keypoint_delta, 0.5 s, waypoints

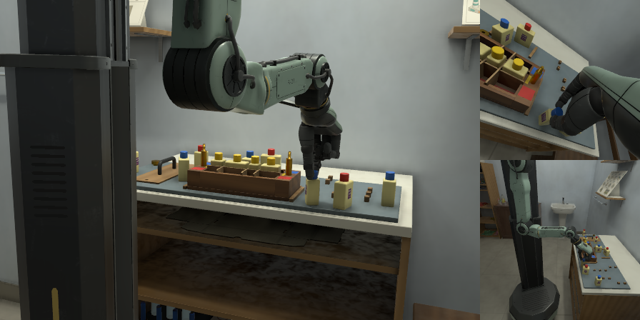R 180 231 1091, 0 100 0, 49 0 87, 8, tips 19 35 149, 21 72 150, 8 53 89, -14 48 80. Base. Camera 327, 1 19 98, 100 -3 0

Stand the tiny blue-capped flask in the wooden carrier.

R500483500504500507496500493t501511497i502490497m500500492r500500494 B500500500
